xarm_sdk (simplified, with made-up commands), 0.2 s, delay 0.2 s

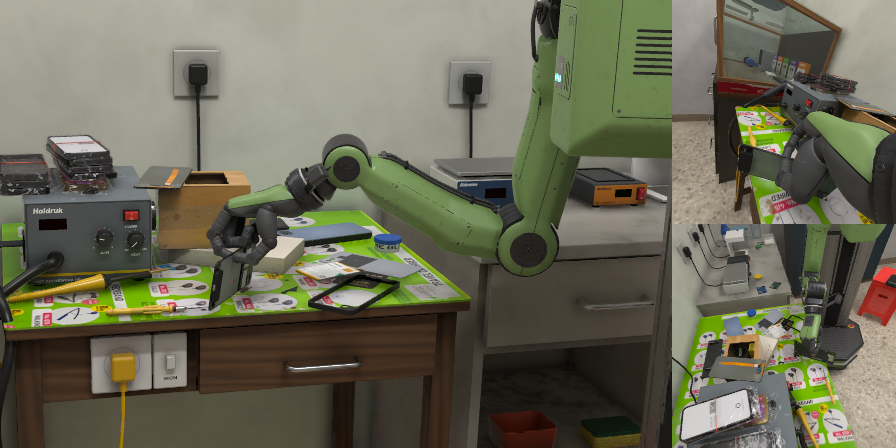R 543 -175 61, 32 25 -91, 88 -43 19, 0, tips 18 41 104, 20 54 106, 6 45 62, -10 43 56. Camera 461 1363 527, -4 -97 -25, -100 3 3
arm.set_servo_cartesian([543.4, -175.3, 61.3, 168.2, -20.8, 68.3])
arm.set_gripper_position(0)
arm.move_thumb(17.9, 40.6, 104.4)
arm.move_index(19.8, 53.5, 106.2)
arm.move_middle(6.2, 44.9, 62.3)
arm.move_ring(-9.9, 42.9, 55.6)

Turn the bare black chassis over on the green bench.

arm.set_servo_cartesian([549.9, -208.6, 74.2, 178.3, -20.3, 55.0])
arm.set_gripper_position(2)
arm.move_thumb(18.2, 44.9, 102.4)
arm.move_index(19.9, 48.5, 104.3)
arm.move_middle(6.2, 44.8, 63.0)
arm.move_ring(-9.9, 42.4, 55.8)
